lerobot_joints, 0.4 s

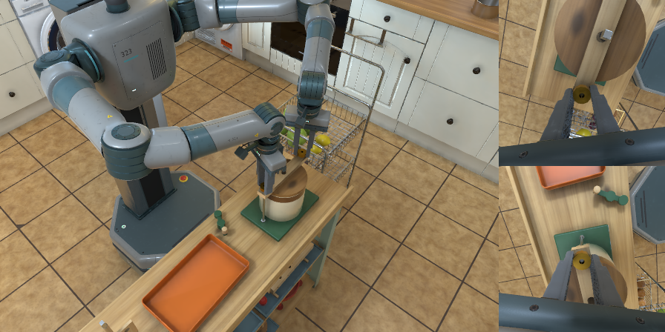R joints 96 15 -100 89 96 -81 3, 628 -11 211, 0 0 -100, -93 36 0, 29. L joints 100 34 -107 97 -83 78 -3, 632 177 211, 0 0 -100, -90 -44 0, 28. Torso joints 723. Base. Camera 1048 -582 1090, -43 51 -75, 77 64 0
{"right_j1.pos": 96.3, "right_j2.pos": 15.2, "right_j3.pos": -100.4, "right_j4.pos": 88.6, "right_j5.pos": 96.1, "right_j6.pos": -81.1, "right_j7.pos": 3.5, "right_grip.pos": 22, "left_j1.pos": 100.3, "left_j2.pos": 33.5, "left_j3.pos": -106.6, "left_j4.pos": 96.9, "left_j5.pos": -82.7, "left_j6.pos": 78.4, "left_j7.pos": -2.6, "left_grip.pos": 22, "t1.pos": 723.4, "forward.pos": 0.0, "left.pos": 0.0, "turn_left.pos": 0.0}

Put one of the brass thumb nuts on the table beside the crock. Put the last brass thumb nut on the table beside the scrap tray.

{"right_j1.pos": 94.9, "right_j2.pos": 15.4, "right_j3.pos": -98.2, "right_j4.pos": 88.7, "right_j5.pos": 94.5, "right_j6.pos": -83.2, "right_j7.pos": -59.0, "right_grip.pos": 0, "left_j1.pos": 102.3, "left_j2.pos": 32.9, "left_j3.pos": -109.5, "left_j4.pos": 97.0, "left_j5.pos": -81.4, "left_j6.pos": 76.5, "left_j7.pos": 59.7, "left_grip.pos": 0, "t1.pos": 722.7, "forward.pos": 0.1, "left.pos": -0.1, "turn_left.pos": 0.0}
